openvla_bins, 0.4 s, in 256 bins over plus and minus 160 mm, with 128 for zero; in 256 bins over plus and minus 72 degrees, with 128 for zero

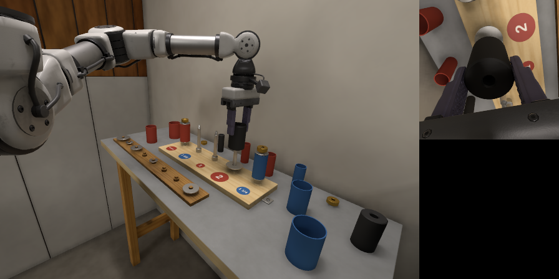R 85 -31 574, -5 93 36, -78 19 -60, 50. Base. Camera 327, 4 -94 -35

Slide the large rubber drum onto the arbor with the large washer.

127 163 141 128 128 128 92 128 128 128
